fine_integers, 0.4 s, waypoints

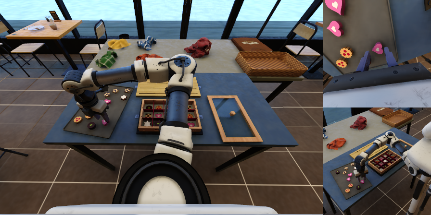R 559 293 31, 0 0 -100, -27 -96 0, 40. Base. Head 0 52. Camera 246 0 510, 62 0 -78, 0 -100 0
55893,29313,3051,-31115,4298,-53,4034,0,0,0,2,9005

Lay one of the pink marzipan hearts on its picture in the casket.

55863,29292,1117,-31116,4289,-52,4034,-1,4,1,-3,9005
